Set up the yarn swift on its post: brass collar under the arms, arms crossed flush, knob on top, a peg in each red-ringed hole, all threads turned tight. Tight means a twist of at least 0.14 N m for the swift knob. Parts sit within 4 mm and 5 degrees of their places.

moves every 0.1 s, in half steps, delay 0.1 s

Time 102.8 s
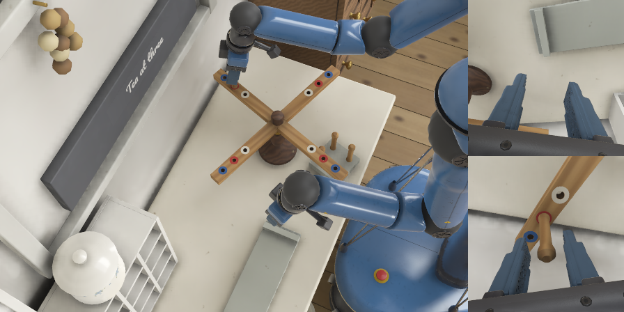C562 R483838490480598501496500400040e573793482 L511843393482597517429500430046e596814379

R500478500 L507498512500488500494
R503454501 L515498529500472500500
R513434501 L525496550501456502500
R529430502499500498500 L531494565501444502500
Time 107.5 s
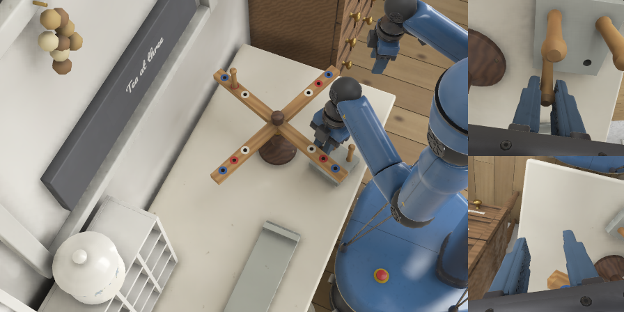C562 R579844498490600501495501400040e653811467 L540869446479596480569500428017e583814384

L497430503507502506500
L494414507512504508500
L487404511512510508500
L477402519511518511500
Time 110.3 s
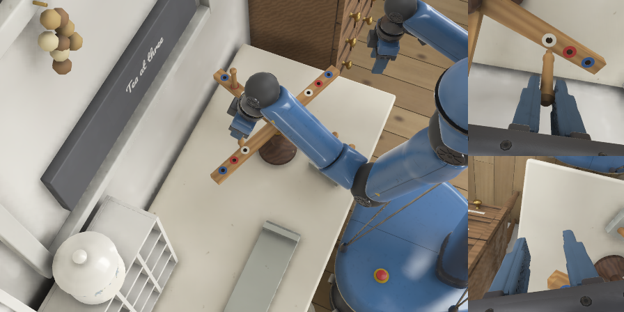C562 R579844499490600501495501400040e653811467 L487828441473596512457499410018e561810396

L480510469
L481512473
L486512480
L493512488
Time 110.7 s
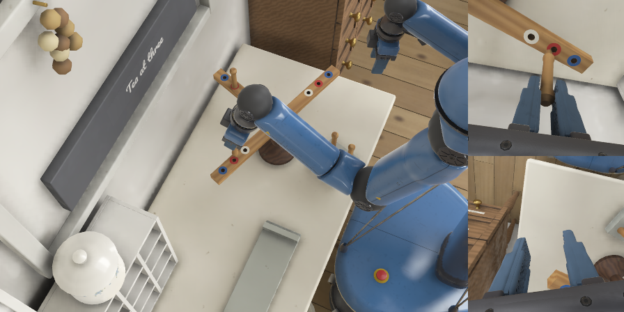C562 R578844498490600501495501400040e653811467 L483831435473596512457500410018e561810393

L496510495
L499510498
L500510500
L500514500
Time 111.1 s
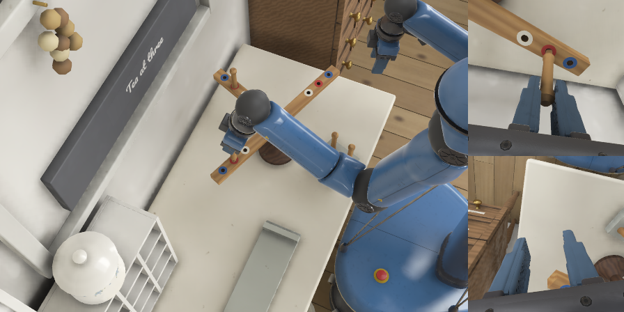C562 R579844498490600501495501400040e653811467 L482833434473596512458499409018e562810392

L500516500
L502510499502500499500
L502504499
hold
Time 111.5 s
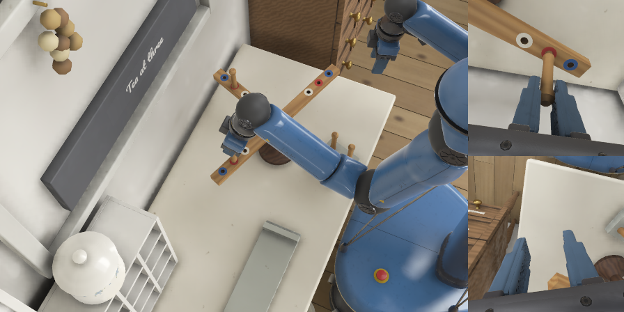C562 R579844498490600501495501400040e653811467 L482835434473595513458500409018e563811392

hold
L500510500
L500520500
L500522500
L500518500
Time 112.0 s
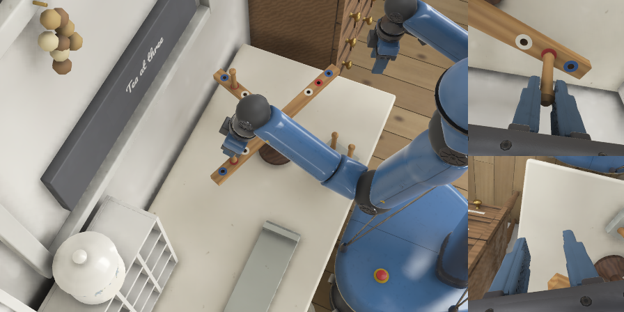C562 R579844498490600501495501400040e653811467 L482837434473595513458500409018e563811392

hold
hold
L500500500500500500523
L500492500
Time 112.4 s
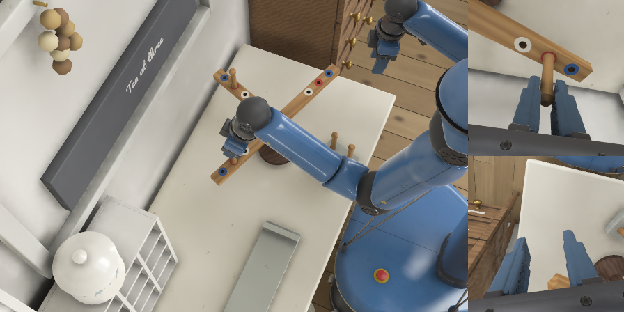C562 R579844498490599501495501400040e653811467 L482838434473595513458500409018e564811391

L500492500
hold
hold
hold
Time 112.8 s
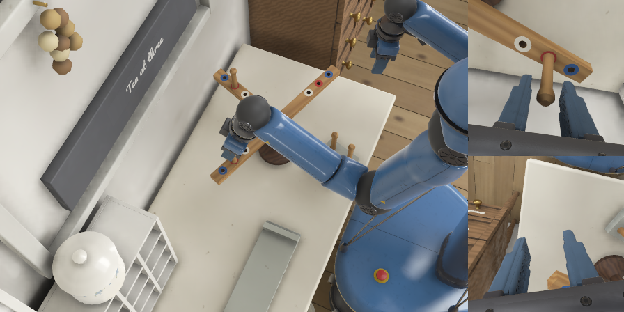C562 R579844498490600501495501400040e653811467 L482837434473595513458500409040e563811391

hold
hold
hold
R493504481499500503500 L500480500
R484508459500498504500 L502460499
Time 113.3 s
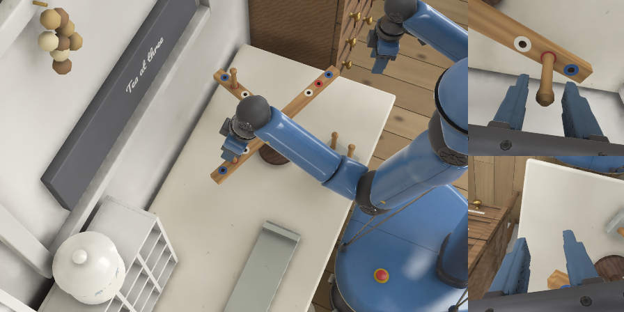C562 R578844498490599501495500400040e653811467 L482837434473595513458500409041e563811391

R476514432501498508500 L504442494
R466518410500500511500 L508436482
R462520399500500511500 L519452454501500502500
R460522395499500513500 L530482427
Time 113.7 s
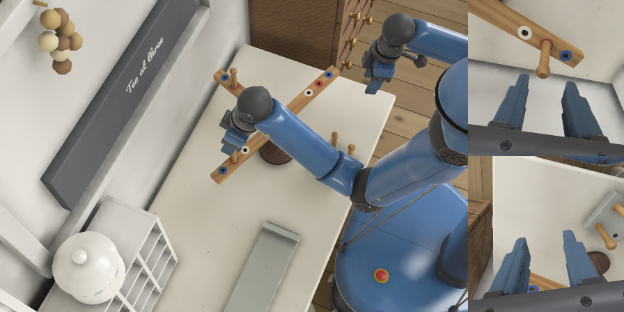C562 R572847482484599501496501400040e658810474 L483824431472595513457500410041e560810393

R460524393499500513500 L537512411499500498500
R460524393499500513500 L539530406496500495500
R462526399498500511500 L540540408495500493500
R467530412499498509500 L537540417497500493500
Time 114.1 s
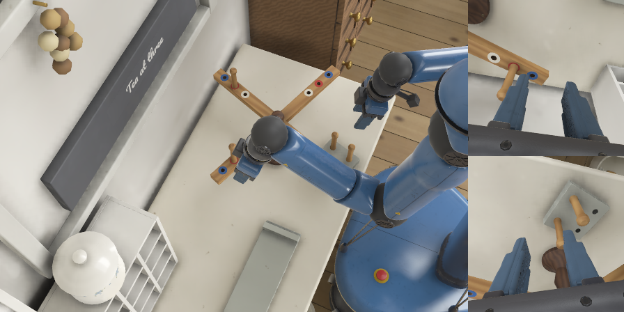C562 R564853459475597502496501400040e653812484 L492828411474596512457500410041e570813385

R477532440498498507500 L528530438498500494500
R488528468498500505500 L519518461497500497500
R493516488 L510508481
R499506496
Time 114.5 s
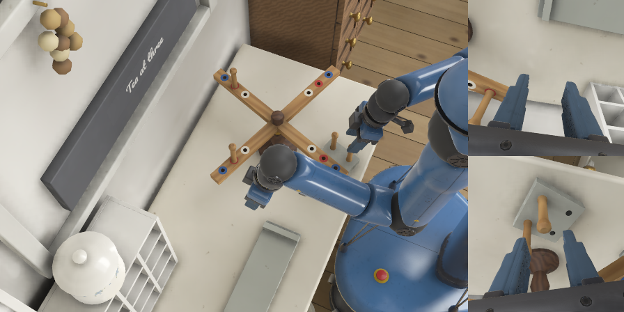C562 R559859448470596501496500400040e646813486 L497833399477597511457500410041e579814381

hold
hold
R498506501
R499516503
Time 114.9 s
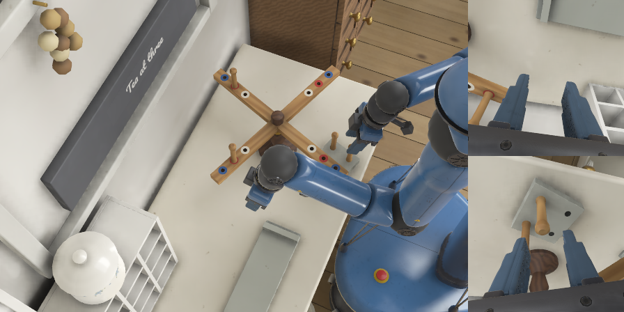C562 R559859447470595501496500400040e646813486 L497833399478597510457500410041e580814381

R499524503
R501530502
R501532502
R500530500
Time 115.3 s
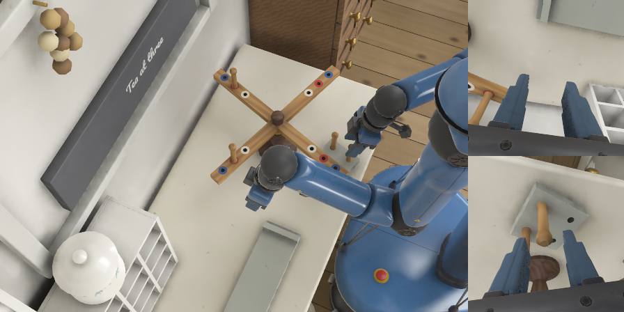C562 R559865448471596501496500400040e646813486 L497833399478597510457500410041e580814381

R500522500
R500514500
hold
hold
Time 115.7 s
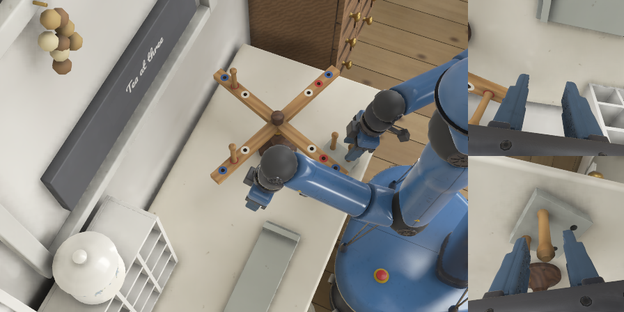C562 R559870448470596501496500400040e647813486 L497833399478597510457500410041e580814381

R500500500500500500468
hold
hold
hold
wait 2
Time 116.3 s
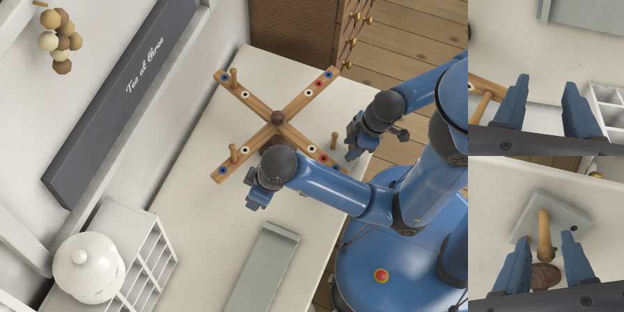C562 R559870448470596501496500400036e647813486 L497833399478597510457500410041e580814381

hold
hold
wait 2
R500474500
R500448500
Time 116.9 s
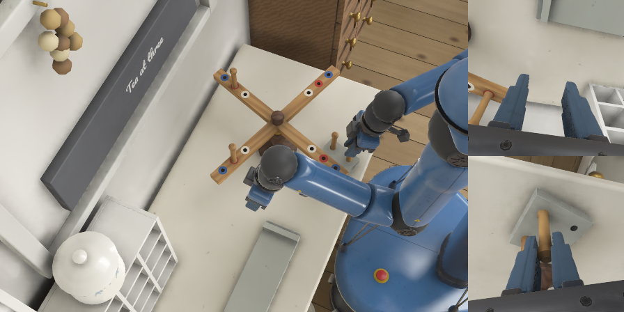C562 R559870448470596501496500400017e647813486 L497833399478597510457500410041e580814381

R499426503
R493412511
R487406526
R480408542
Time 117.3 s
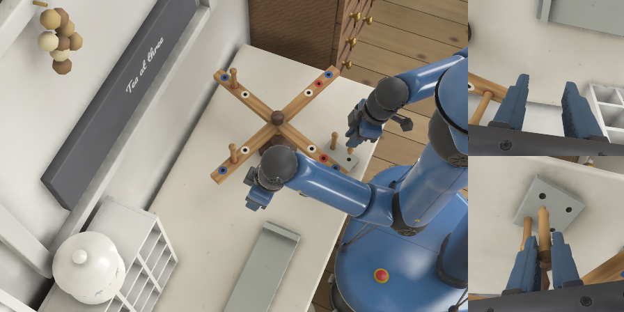C562 R558854449470595500496499400017e646813485 L497833399478597510457500410041e580814381

R470418563
R460428581
R453440595
R450454600
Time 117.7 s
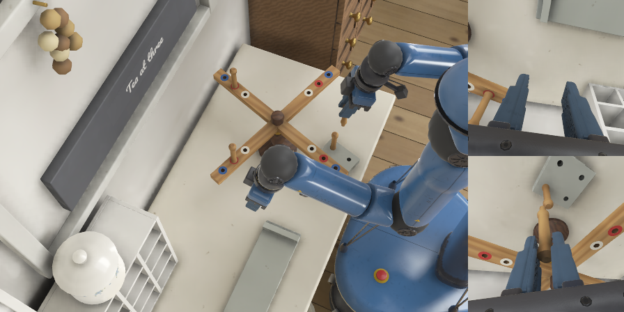C562 R552836462470596500496499400017e640814479 L497833399478597510457500410041e580814381

R460468581
R472480556
R485490529
hold
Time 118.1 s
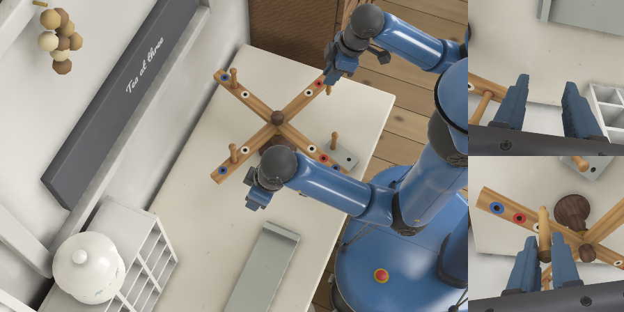C562 R544828479471596500496499400017e629815477 L497834399478597510457500410041e580814381

hold
hold
R497502508
R490504519
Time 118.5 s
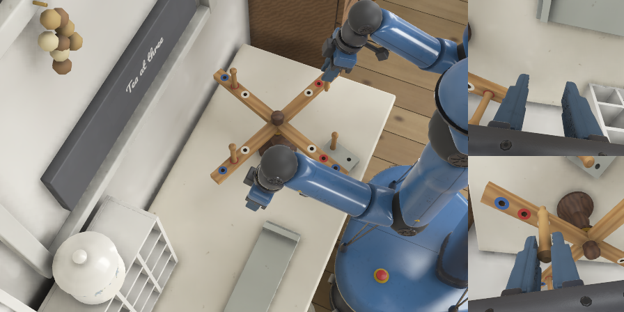C562 R543828480470596501496500400017e628815477 L497833399478597510457500410041e580814381

R487508528
R487510533
R487510528
R491512521
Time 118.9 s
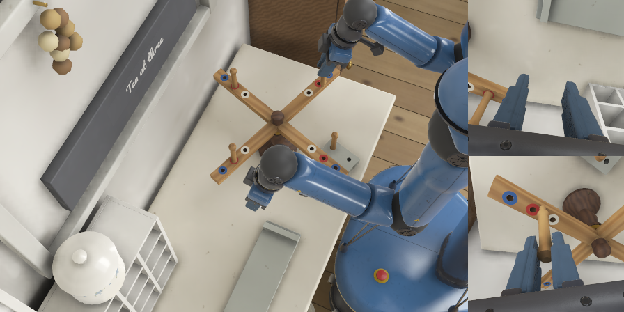C562 R541830486471596501496499400017e626815478 L497833399478597510457500410041e580814381

R494512513
R498510507
R499510503
R500512500
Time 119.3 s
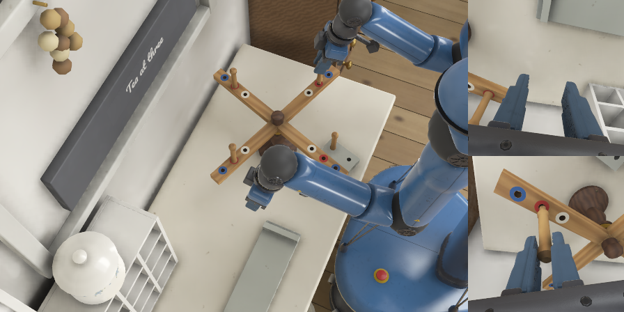C562 R539832489471596501496500400017e626814478 L497833399478597510457500410041e580814381

R500514500
R500514500
R500510500
hold
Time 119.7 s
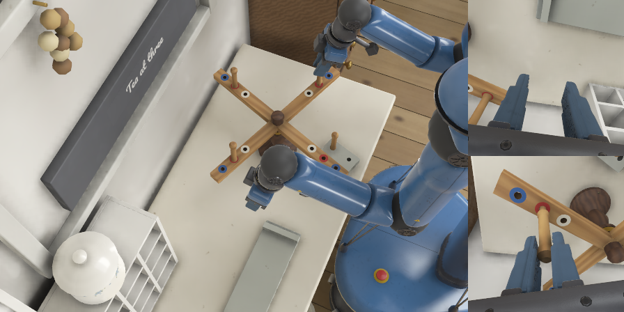C562 R539835489470596501496500400017e627815478 L497833399478597510457500410041e580814381

hold
hold
R500510500
R500518500
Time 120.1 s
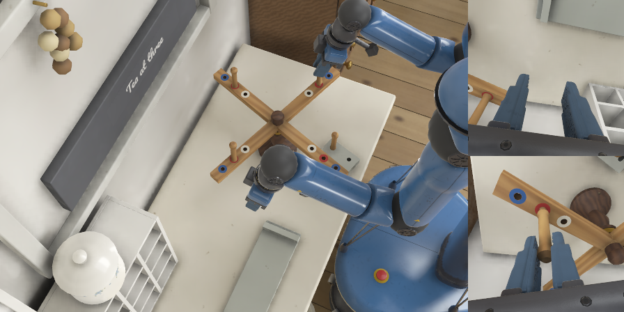C562 R539836489470596501496500400017e627815478 L497833399478597510457500410041e580814381

R500520500
R500516500
R500510500
hold
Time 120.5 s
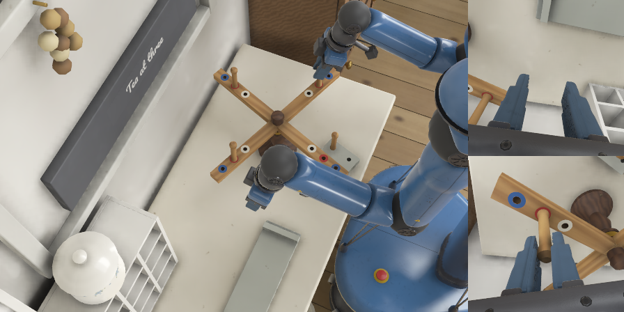C562 R539838489470595501496500400017e629815478 L497833399477597510457500410041e580814381

hold
R500500500499500498523
R500492500
R500492500
hold
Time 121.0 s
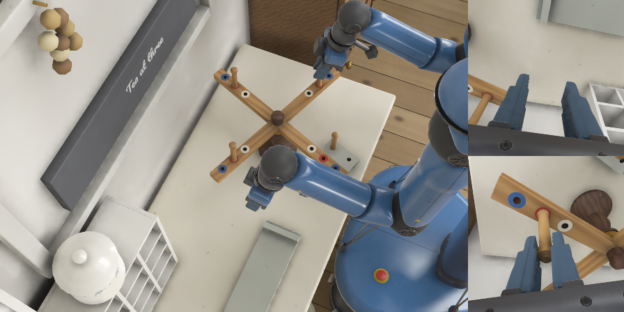C562 R539838489471596501496499400021e628815478 L497834399478597510457500410041e580815381

hold
hold
hold
hold
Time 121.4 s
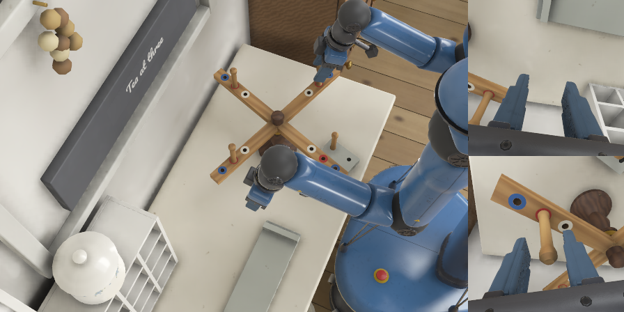C562 R539837489471596501496499400040e628815478 L497833399478597510457500410041e580814381

hold
hold
hold
R500478500
R499454498501500502500
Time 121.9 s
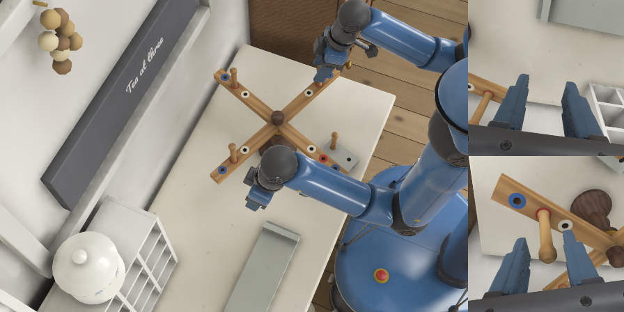C562 R539837489471596501496499400040e628815478 L497833399478597510457500410041e580814381

R501434487500498506500
R507432467502494510500
R518468435501488504500
R529512408500484494500
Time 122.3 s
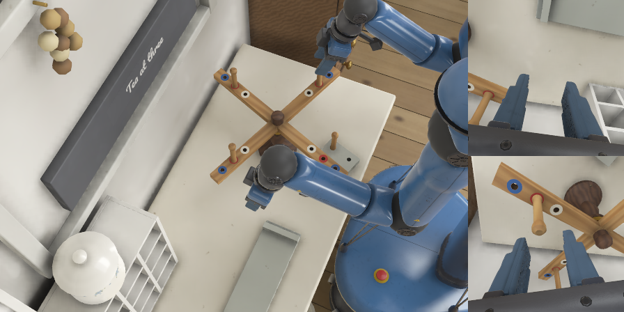C562 R540825486466594501498500400040e625814478 L497834399478597510457500410041e580814381

R531546401499482492500
R529568408500484494500
R524582427499488498500
R518590446498490501500
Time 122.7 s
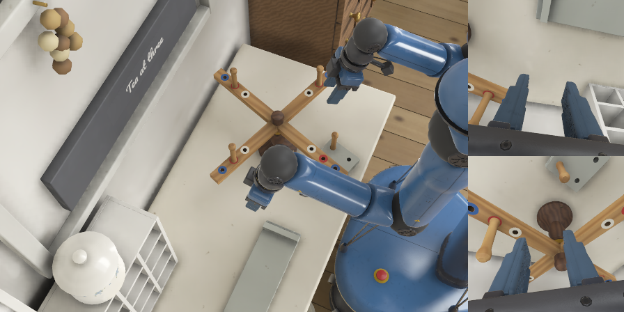C562 R546833466470596498510501401040e633815478 L497833399478597510457500410041e580814381

R512592463498492501500
R507588478
R505574490499498498500
R503554497
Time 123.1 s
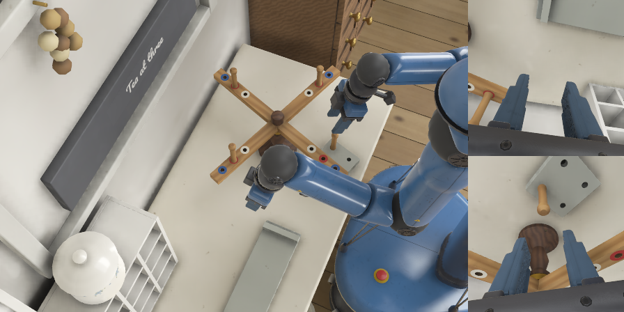C562 R549852457470595496516500401040e641814480 L497833399478597510457500410041e580814381

R502530499
hold
hold
hold
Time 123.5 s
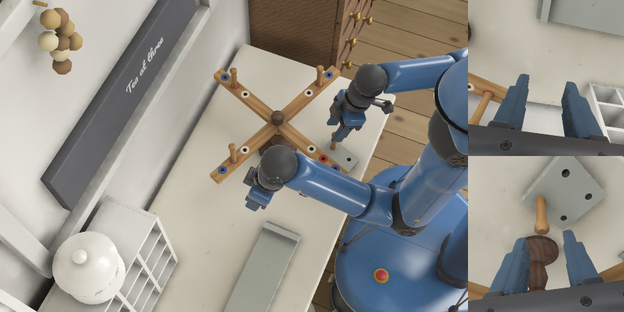C562 R549859457471596495516500401040e642814480 L497833399478597510457500410041e580814381

R499506503
R499516503
R501524502
R501530502
